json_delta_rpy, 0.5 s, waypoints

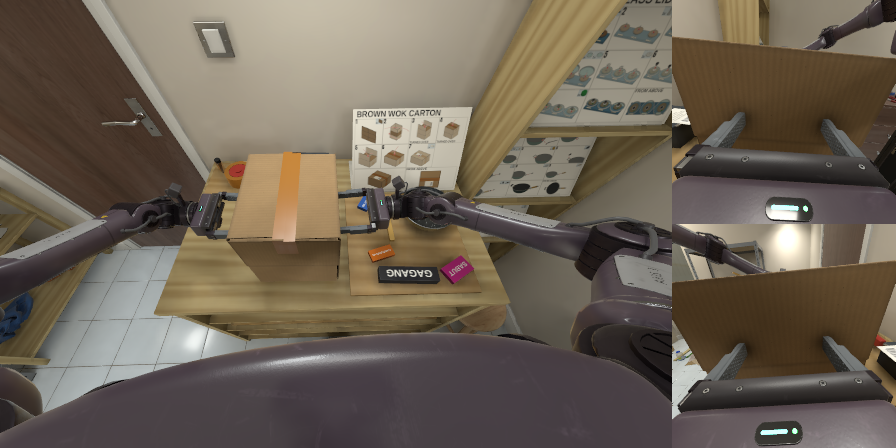R 495 -62 995, 6 99 -9, 100 -6 0, 110. L 510 200 996, -6 -99 -8, -100 6 0, 110. Base. Head -6 56. Camera 127 -7 1490, 55 -6 -83, -10 -99 0

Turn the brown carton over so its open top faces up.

{"right": {"position": {"x": -7.1, "y": 5.5, "z": 26.4}, "rotation": {"roll": 3.0, "pitch": -30.8, "yaw": 0.6}}, "left": {"position": {"x": -6.4, "y": -5.1, "z": 25.4}, "rotation": {"roll": -6.9, "pitch": -30.2, "yaw": 0.2}}, "head": {"pan": -0.1, "tilt": 0.0}}
